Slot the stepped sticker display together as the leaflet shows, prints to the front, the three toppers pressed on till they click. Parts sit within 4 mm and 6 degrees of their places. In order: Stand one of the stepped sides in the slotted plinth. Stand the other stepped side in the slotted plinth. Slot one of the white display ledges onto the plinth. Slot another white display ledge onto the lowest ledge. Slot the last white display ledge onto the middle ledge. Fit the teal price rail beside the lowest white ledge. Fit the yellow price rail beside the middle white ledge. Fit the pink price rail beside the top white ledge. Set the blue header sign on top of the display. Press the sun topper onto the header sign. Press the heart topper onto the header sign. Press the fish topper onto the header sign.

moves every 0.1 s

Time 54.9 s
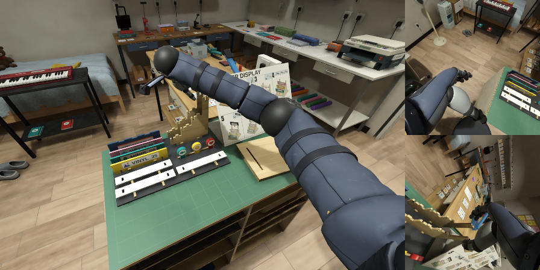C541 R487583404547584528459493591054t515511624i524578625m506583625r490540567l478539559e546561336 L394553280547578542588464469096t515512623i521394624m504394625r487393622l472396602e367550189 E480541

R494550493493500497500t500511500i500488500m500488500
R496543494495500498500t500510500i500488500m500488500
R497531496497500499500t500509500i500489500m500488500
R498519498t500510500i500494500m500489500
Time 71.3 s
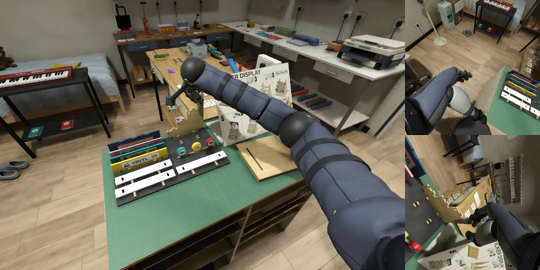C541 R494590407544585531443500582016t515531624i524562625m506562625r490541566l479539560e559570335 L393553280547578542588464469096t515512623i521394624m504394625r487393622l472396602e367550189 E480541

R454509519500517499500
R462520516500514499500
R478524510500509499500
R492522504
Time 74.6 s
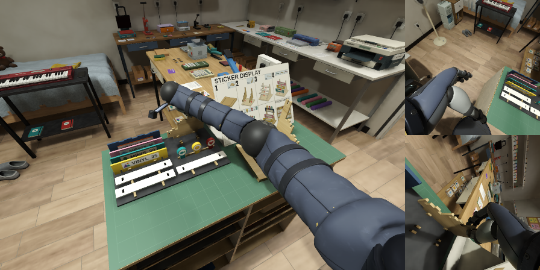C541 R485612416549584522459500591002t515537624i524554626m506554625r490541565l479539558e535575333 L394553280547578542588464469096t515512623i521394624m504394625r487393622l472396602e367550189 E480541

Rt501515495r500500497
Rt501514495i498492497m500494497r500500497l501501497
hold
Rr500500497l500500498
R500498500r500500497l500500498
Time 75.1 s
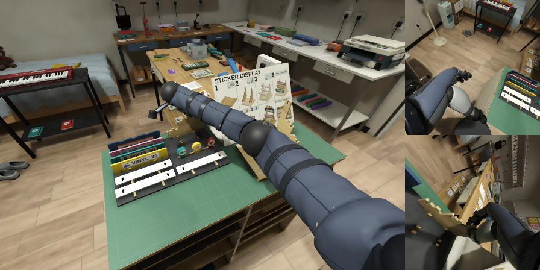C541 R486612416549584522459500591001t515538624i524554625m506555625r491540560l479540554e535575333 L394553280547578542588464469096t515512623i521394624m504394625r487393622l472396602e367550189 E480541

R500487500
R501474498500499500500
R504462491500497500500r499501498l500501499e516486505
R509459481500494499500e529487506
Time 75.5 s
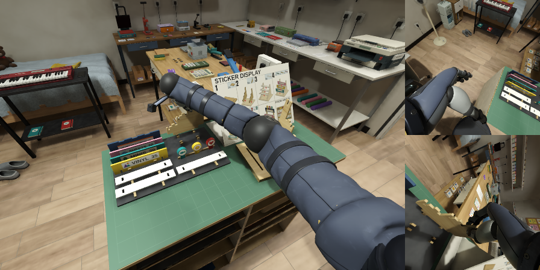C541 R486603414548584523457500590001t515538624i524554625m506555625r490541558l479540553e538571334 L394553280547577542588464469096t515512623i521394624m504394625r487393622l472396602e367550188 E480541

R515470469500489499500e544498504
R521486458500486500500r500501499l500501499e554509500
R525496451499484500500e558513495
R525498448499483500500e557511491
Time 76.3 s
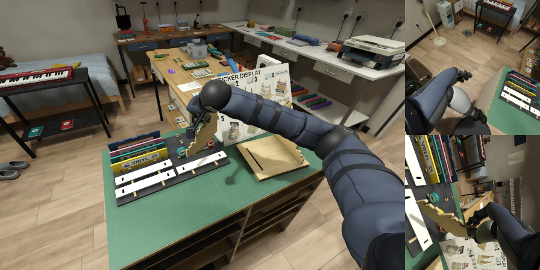C541 R504594378533584544421499562001t515538624i524554625m506555625r490543556l478541551e583575327 L394553280547577542588464468096t515512623i521394624m504394625r487393622l472396602e367550189 E480541

R530503470499481500500
R530504477499481500500
R531505485499481500500
R531506491499482500500
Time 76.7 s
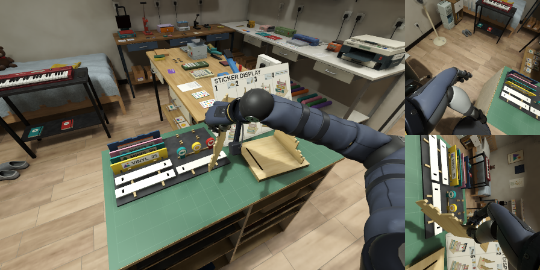C541 R516595368520584551407500537001t515538624i524554625m506555625r490543556l478541551e604572314 L393553280547577542588464468096t515512623i521394624m504394625r487393622l472396602e367550189 E480541

R532507498499482500500
R533508504499481500500
R533508510499481500500
R533508514500481500500
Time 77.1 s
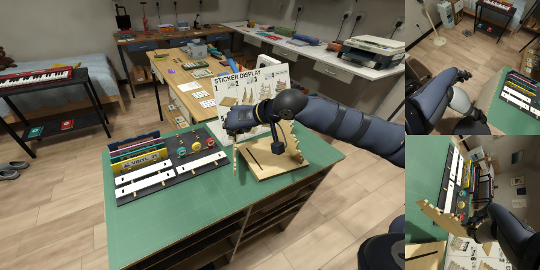C541 R530599369506584554401500510001t515538624i524554625m506555625r490543556l478541551e618565301 L393553280547577542588464468096t515512623i521394624m504394625r487393622l472396602e367550189 E480541

R534508516500482500500
R534508516500482501500
R532508515500482501500
R530508513500482500500
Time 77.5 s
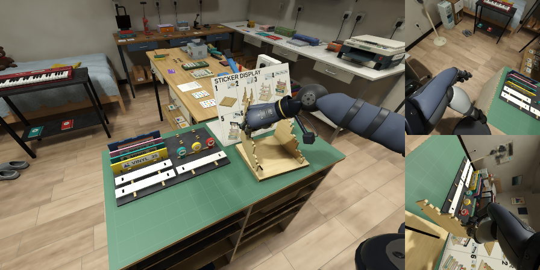C541 R544602376491584553401499484001t515538624i524554625m506555625r490543556l478541551e621563296 L393553280547577542588464469096t515512623i521394624m504394625r487393622l472396602e367550189 E480541

R522509510500486500500
R513510506500491500500
R506508503
R502506500
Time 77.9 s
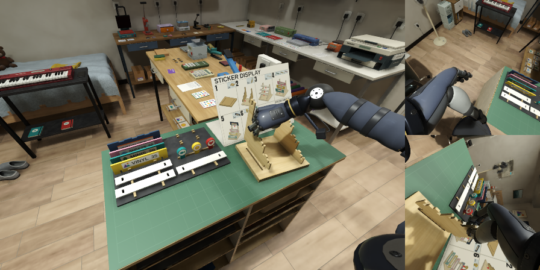C541 R551606379483584551405499470001t515538624i524554625m506555625r490543556l478541551e621564296 L393553280547578542588464469096t515512623i521394624m504394625r487393622l472396602e367550188 E480541

R500504499
hold
hold
R500499500500499500500
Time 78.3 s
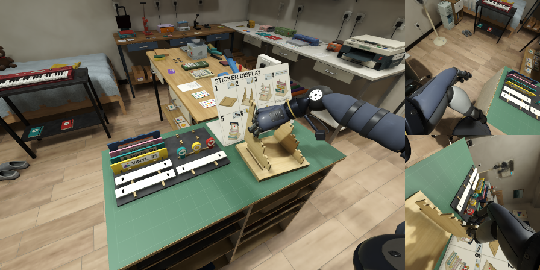C541 R551607378483584551405499470001t515538624i524554625m506555625r490543556l478541551e621565296 L393553280547578542588464469096t515512623i521394624m504394625r487393622l472396602e367550189 E480541

R500499500
hold
hold
R500501500499501501500
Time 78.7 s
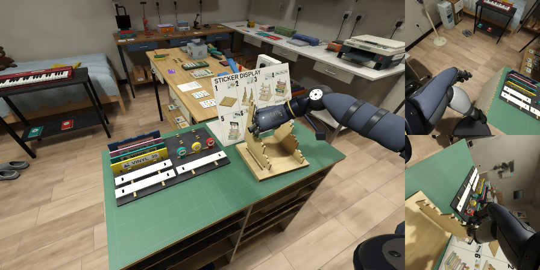C541 R551607379483584551405499469001t515538624i524554625m506555625r490543556l478541551e621565297 L393553280547578542588464469096t515512623i521394624m504394625r487393622l472396602e367550189 E480541

R500503501498501501500
R500504501497501502500
R500503501497501502500
R500502500
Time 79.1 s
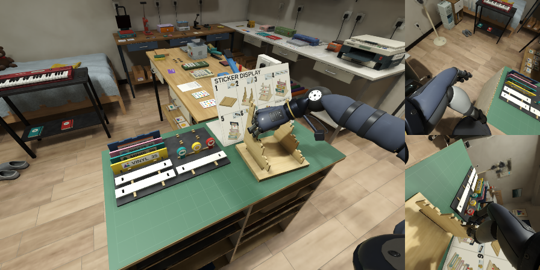C541 R551609379481586548404496471001t515538624i524554625m506555625r490543556l478541551e620566297 L393553280547578542588464469096t515512623i521394624m504394625r487393622l472396602e367550189 E480541

R500502500
R500503500
R500503500
R500503502
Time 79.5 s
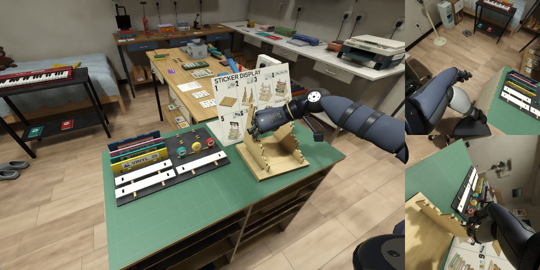C541 R551610379481586548404496471001t515538624i524554625m506555625r490543556l478541551e620566297 L393553280547578542588464469096t515512623i521394624m504394625r487393622l472396602e367550189 E480541

R499502503
R500501501
R500501498502500500500
R501501496503500501500
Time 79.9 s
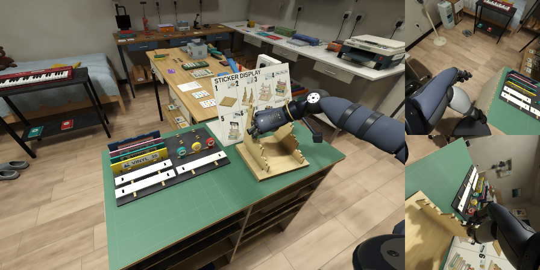C541 R550611379481585550404496471001t515538624i524554625m506555625r490543556l478541551e620566297 L393553280547578542588464469096t515512623i521394624m504394625r487393622l472396602e367550189 E480541

R501501496502500501500
R501500498
hold
hold
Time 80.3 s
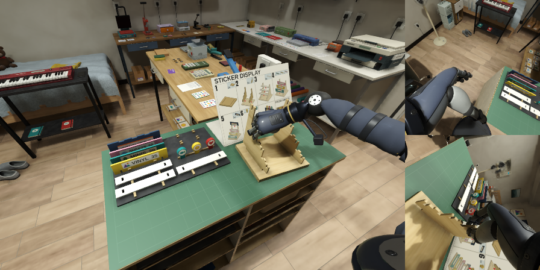C541 R551611379481584551404496471001t515538624i524554625m506555625r490543556l478541551e621566296 L393553280547578542588464469096t515512623i521394624m504394625r487393622l472396602e367550189 E480541

hold
R500505499
R500509500t501510497i499495498m499495498
R500507500t500503499i500498499m500498499
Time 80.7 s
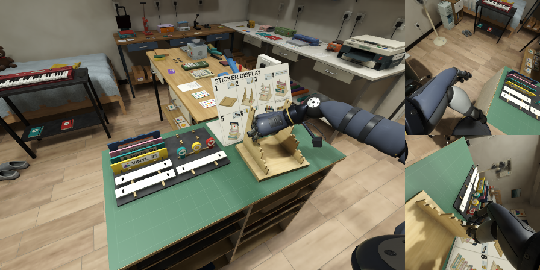C541 R551613379481584550404496471002t515538624i524554625m506555625r490543556l478541551e621566296 L393553280547578542588464469096t515512623i521394624m504394625r487393622l472396602e367550189 E480541

Rt500499500i500501500m500501500
Rt500498500i500502500m500502500
Rt500497500i500504500m500504500
Rt500496500i500505500m500504500
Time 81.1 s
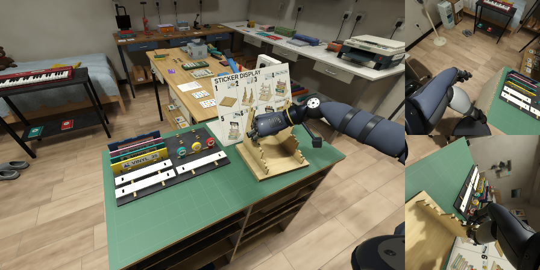C541 R551614378481584551404496471008t514535624i524557625m506558625r490543556l478541551e621566296 L394553280547578542588464469096t515512623i521394624m504394625r487393622l472396602e367550189 E480541

Ri500506500m500504500r500498504l500500503
Rt501498500m500503500r500499503l500499503
Ri499502500r500498507l501498506
Rr500499504
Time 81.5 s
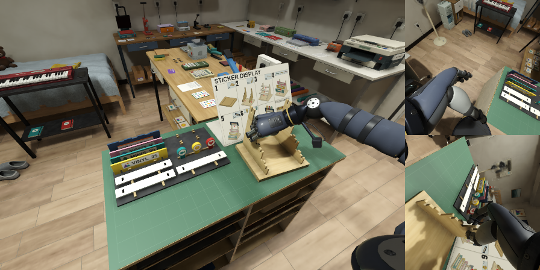C541 R551614378481584550404496471014t515532624i524562625m506561625r490541561l479540556e621566296 L393553280547578542588464469096t515512623i521394624m504394625r487393622l472396602e367550189 E480541

Rr500500504l500500503
Rr500500502l500500502
Rr500500502l500500502
hold
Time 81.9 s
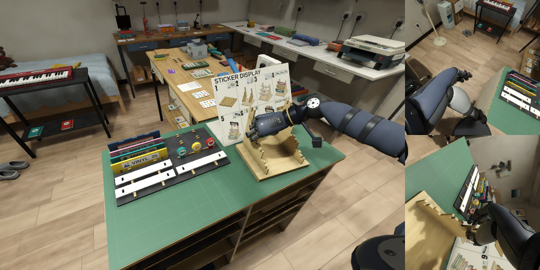C541 R551614378481584551404496471014t515532624i523562625m506562625r490541564l478539559e621566296 L393553280547578542588464469096t515512623i521394624m504394625r487393622l472396602e367550189 E480541

Rr500499502
R501498499
R502490494
R504480489
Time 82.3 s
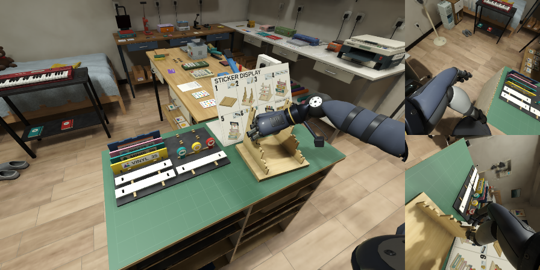C541 R551611377481584550404496471014t515532624i523562625m506562625r490540566l478540559e621565295 L393553280547578542588464469096t515512623i521394624m504394625r487393622l472396602e367550188 E480541

R506469486
R503463485500501501500t500495500i500505500m500505500
R488471486498506501500t500487500i500513500m500513500
R472485487495511501500t500479500i500521500m500521500
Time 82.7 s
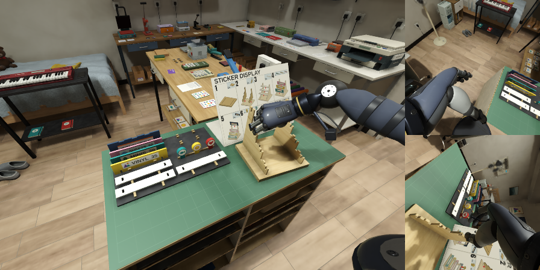C541 R549598371483585550403494477031t515524624i523570625m506570625r490540566l478540559e624559291 L393553280547578542588464468096t515512623i521394624m504394625r487393622l472396602e366550189 E480541

R462498488494514502500t500475500i500525500m500525500
R458506487493516503500t500473500i500526500m500526500
R457509486493517503500m500518500e491509515
R457509486493517503500
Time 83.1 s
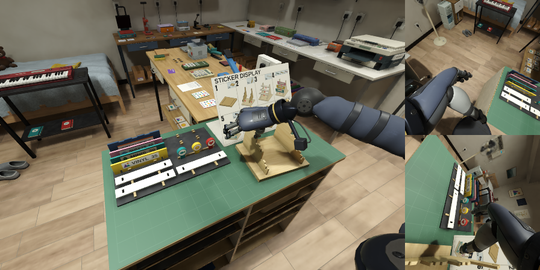C541 R531601365491589544401490501089t515495625i524599626m506599625r490540566l478540559e622562295 L394553280547578542588464469096t515512623i521394624m504394625r487393622l472396602e367550189 E480541

R457509486493517503500
R457509486493517503500t500499500
R457509486493517503500
R458509486493517503500
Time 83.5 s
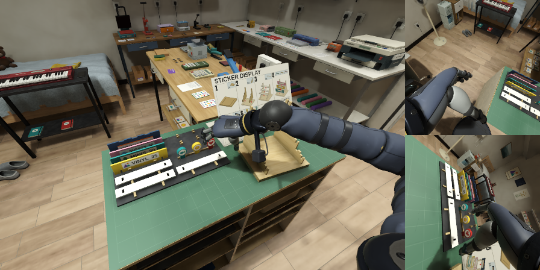C541 R513605359497593536404487526092t515493624i524600626m506600625r490540566l478540559e613570306 L393553280547578542588464469096t515512623i521394624m504394625r487393622l472396602e367550189 E480541

R458509487493517503500
R458509487493517503500
R457510487493517503500
R458510486493517503500
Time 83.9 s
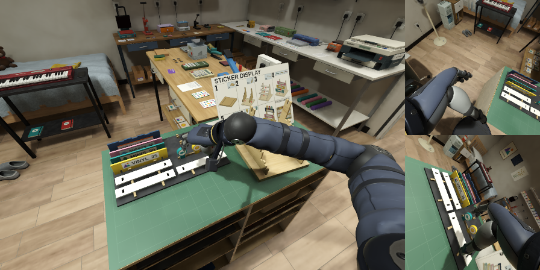C541 R494609353501597526415487551092t515493624i524600626m506600625r490540566l478540559e596582318 L393553280547578542588464469096t515512623i521394624m504394625r487393622l472396602e367550189 E480541

R458509486493517503500
R458509486493517502500
R458509486493517502500e445514514
R458509487493517503500
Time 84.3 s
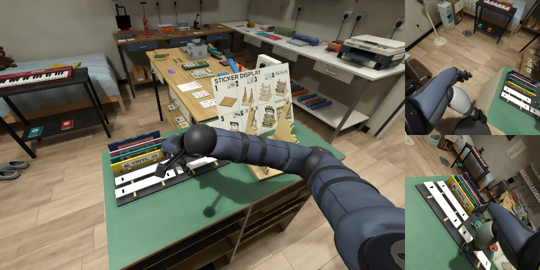C541 R476613346503599515431491572092t515493624i524600626m506600625r490540566l478540559e573590325 L394553280547578542588464469096t515512623i521394624m504394625r487393622l472396602e367550189 E480541

R458509487494517503500
R458510486493516502500
R460510486493515502500
R464509488494514502500
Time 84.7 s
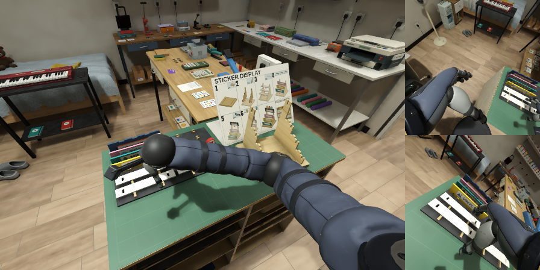C541 R459618340501600504450497587092t515493624i524600626m506600625r490540566l478540559e549596326 L394553280547578542588464469096t515512623i521394624m504394625r487393622l472396602e367550189 E480541

R474511492496511502500
R485512495498506501500
R494511498499503501500
R499507500500501501500
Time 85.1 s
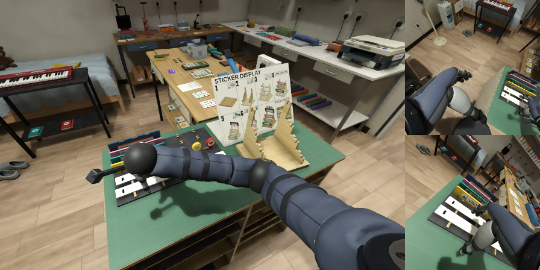C541 R452622339500600501459499591092t515493624i524600626m506600625r490540566l478540559e540599323 L394553280547578542588464469096t515512623i521394624m504394625r487393622l472396602e367550189 E480541

hold
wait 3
R500500500
hold
hold
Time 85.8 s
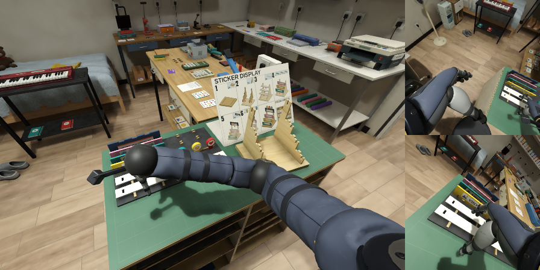C541 R452623339500600501458499591092t515493624i524600626m506600625r490540566l478540559e540599323 L393553280547578542588464469096t515512623i521394624m504394625r487393622l472396602e367550188 E480541

R499509499
R497518499
R498523500
R499523500499500501500e505506496
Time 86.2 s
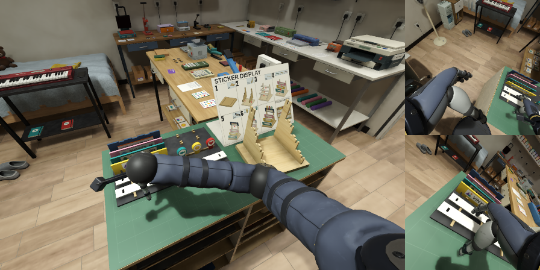C541 R452630338500600501458499591092t515493624i524600626m506600625r490540566l478540559e541602321 L394553280547577542588464469096t515512623i521394624m504394625r487393622l472396602e367550189 E480541

R500520500
R501517500500500500500
R501510500
R500503500
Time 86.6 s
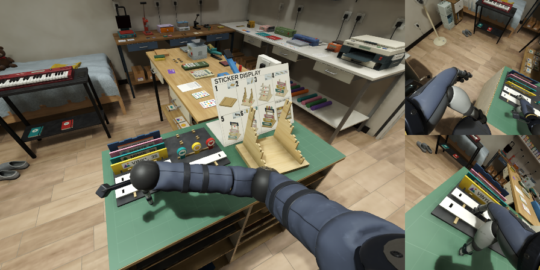C541 R452636338500600500458500591092t515493624i524600626m506600625r490540566l478540559e542604320 L394553280547578542588464469096t515512623i521394624m504394625r487393622l472396602e367550188 E480541

hold
Rt500504500i500496500m500495500
Rt500505500
Ri500496500m500495500
Rt500504500i500496500m500495500
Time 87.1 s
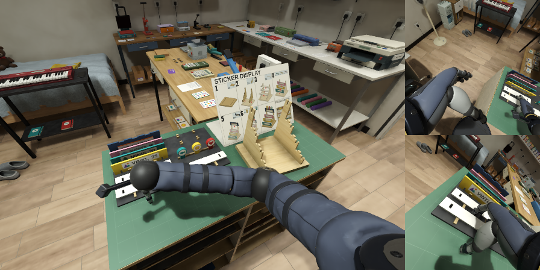C541 R451636338500600500458500591082t515498625i523595626m506595625r490540566l478540559e542604320 L393553280547578542588464469096t515512623i521394624m504394625r487393622l472396602e367550188 E480541

Rt500504500i500496500m500495500
Rt500504500i500496500m500495500
Rt500504500i500496500m500495500
Rt500504500i500496500m500495500
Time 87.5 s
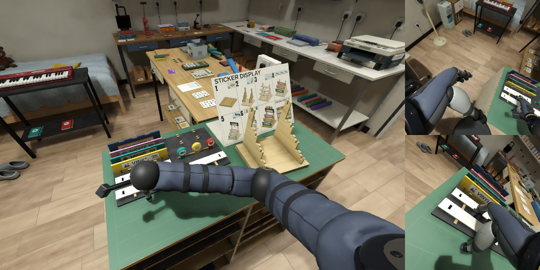C541 R451636338500600500458500591071t515503625i523590626m506589625r490540566l478540559e542604320 L394553280547578542588464469096t515512623i521394624m504394625r487393622l472396602e367550188 E480541

Rt500504500i500496500m500495500
Rt500504500i500496500m500495500
Rt500504500i500496500m500495500
Rt500504500i500496500m500495500
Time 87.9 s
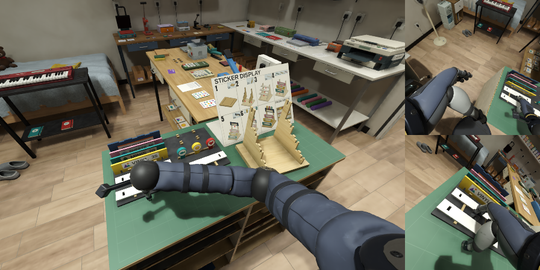C541 R451636338500600500458500591061t515508625i523585626m506583625r490540566l478540559e542604320 L394553280547577542588464469096t515512623i521394624m504394625r487393622l472396602e367550188 E480541

Rt500504500i500496500m500495500
Rt500504500i500496500m500495500
Rt500504500i500495500m500495500
Rt500504500i500495500m500495500
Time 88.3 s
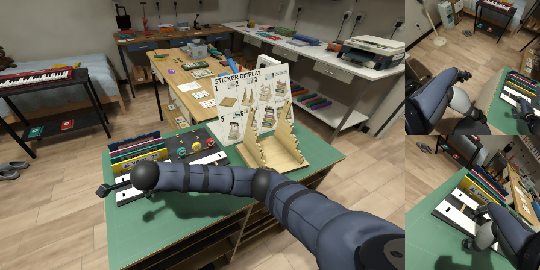C541 R451636338500600500458500591051t515512625i523580626m506577625r490540566l478540559e542604320 L394553280547577542588464469096t515512623i521394624m504394625r487393622l472396602e367550188 E480541

Rt500504500i500495500m500495500
Rt500504500i500495500m500495500
Rt500504500i500495500m500495500
Rt500504500i500495500m500495500
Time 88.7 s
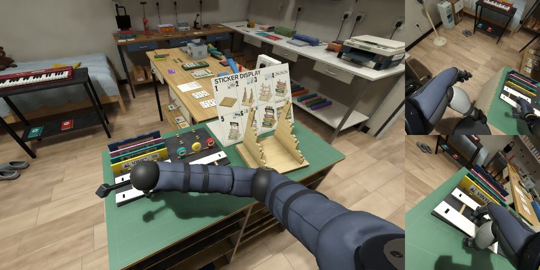C541 R451636338500600500458500591040t515517625i523573626m506571625r490540566l478540559e542604320 L394553280547578542588464469096t515512623i521394624m504394625r487393622l472396602e367550188 E480541

Rt500505500i500494500m500495500
Rt500505500i500494500m500495500
Rt500505500i500494500m500495500
Rt500501500i500494500m500499500
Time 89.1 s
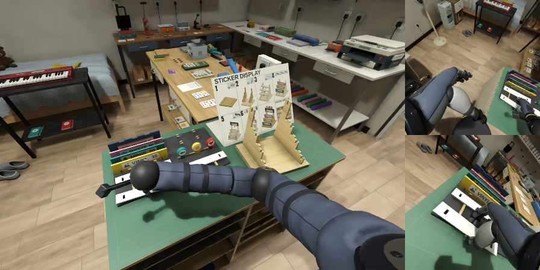C541 R451636338499600500458499591031t515520625i523567626m506566626r490540566l478540559e542604320 L394553280547577542588464469096t515512623i521394624m504394625r487393622l472396602e367550188 E480541

Rt500504499i500498499m500498499
Rt500511498i500497499m500496498r500500498l500500499
Rt501517496i499495498m500494497r500500497l501500497
Ri499494498
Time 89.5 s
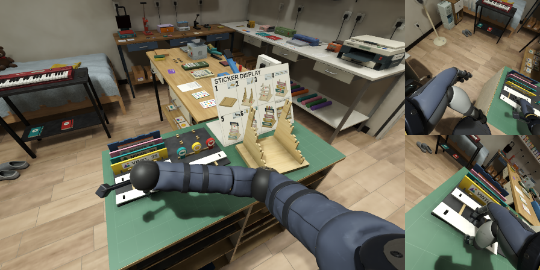C541 R451636338500600500458500591030t515522624i524567625m506566625r490540564l479540557e542604320 L394553280547578542588464469096t515512623i521394624m504394625r487393622l472396602e367550188 E480541

Rt502516497i499492498m500492498r500500497
Rr500500497l500500498
Rt501515497l500500498
Rm499492497r500500497l500500498
Rl500501498
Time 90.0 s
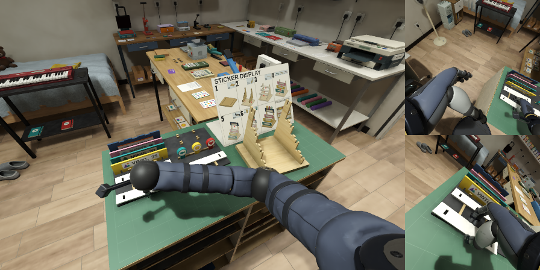C541 R451636338500600500458500591029t515522624i524567625m507566626r490540560l479540555e542604320 L394553280547577542588464469096t515512623i521394624m504394625r487393622l472396602e367550188 E480541

R500498500r500501497l500501498
R500488500
R503478500l500501498
R519475502500500499500r499501498
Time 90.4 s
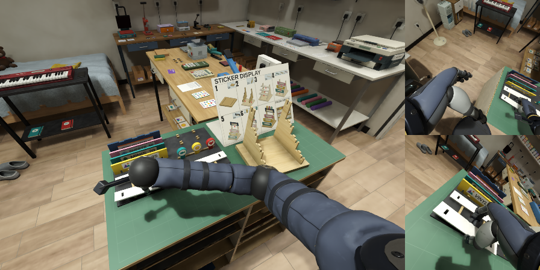C541 R452631338499600500458499591029t515522624i524567625m506565625r491541558l478541552e542603321 L394553280547577542588464469096t515512623i521394624m504394625r487393622l472396602e367550188 E480541

R537479505500501499500
R548484507e543494506
R552489508499501500500r500502499e548494503
R553491508499502500500e550493499
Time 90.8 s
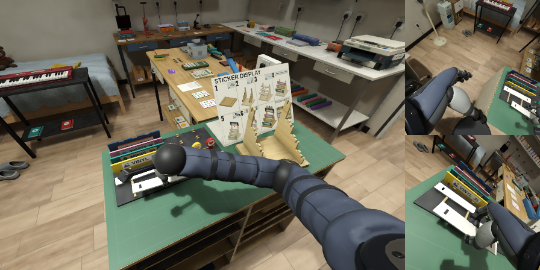C541 R470624341500600500459500591029t515522624i524567625m506565625r490542556l478541551e558600323 L393553280547578542588464469096t515512623i521394624m504394625r487393622l472396602e367550189 E480541

R552492507
R552491507500501499500
R552491507500502499500
R552491507
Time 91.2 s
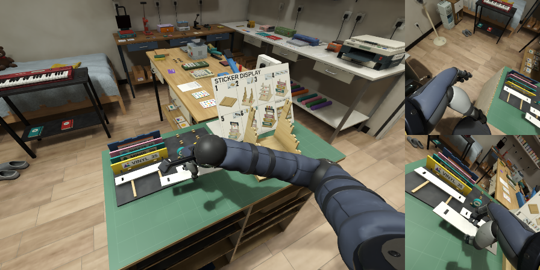C541 R493620344500600500462500592029t515522624i524567625m506565625r490543556l478541551e580596319 L393553280547577542588464468096t515512623i521394624m504394625r487393622l472396602e367550189 E480541

R552491507500501500500
R552491507500501500500e553474479
R552492507500502500500e553469475
R552491508
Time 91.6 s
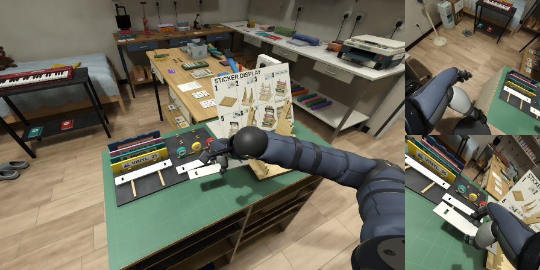C541 R516616347500600501464499593029t515522624i524567625m506565625r490543556l478541551e603585310 L393553280547577542588464468096t515512623i521394624m504394625r487393622l472396602e367550189 E480541

R552491507499502499500
R552491507
R552491508500501500500
R552491508500502500500
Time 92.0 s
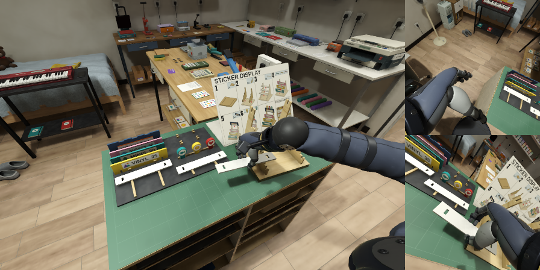C541 R538613350500600500465500594029t515522624i524567625m506565625r490543556l478541551e621567294 L393553280547577542588464468096t515512623i521394624m504394625r487393622l472396602e367550188 E480541

R553491507
R553491507500501500500
R552492508500502500500
R551497511
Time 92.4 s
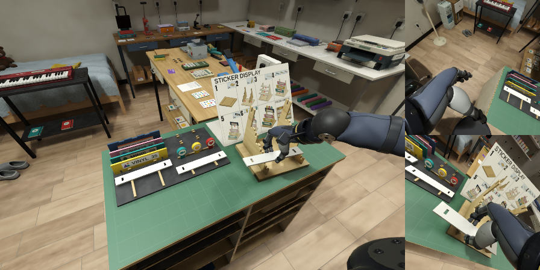C541 R561609353500600500468500595029t515522624i524567625m506565625r490543556l478541551e629544278 L393553280547577542588464468096t515512623i521394624m504394625r487393622l472396602e367550189 E480541

R548505513500501500500
R536517516500501500500
R521526517
R508527514
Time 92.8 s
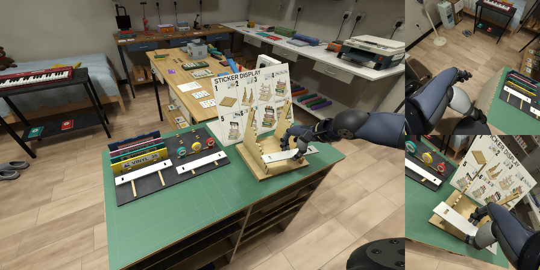C541 R577615359500600500469500595029t515522624i524567625m506565625r490543556l478541551e629539275 L393553280547577542588464468096t515512623i521394624m504394625r487393622l472396602e367550189 E480541

R502520510
R499513506
R499507503
R499503501
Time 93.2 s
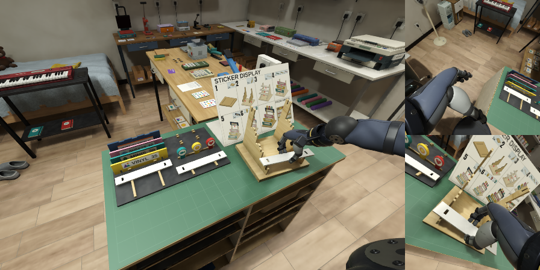C541 R577622362500600500469500595029t515522624i524567625m506565625r490543556l478541551e629544279 L393553280547578542588464469096t515512623i521394624m504394625r487393622l472396602e367550189 E480541

hold
hold
hold
hold
R498501504500499500500
